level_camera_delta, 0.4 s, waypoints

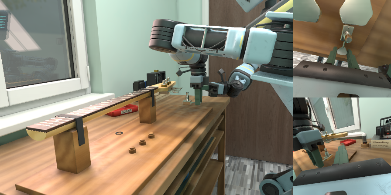R 238 181 1150, -98 -12 -16, -16 -1 99, 0. L 225 230 1035, 1 100 0, 43 0 90, 31. Base. Camera 286, -1 19 98, 100 5 0

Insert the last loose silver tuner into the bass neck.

R500501500 L473484571500486499469 B500500500
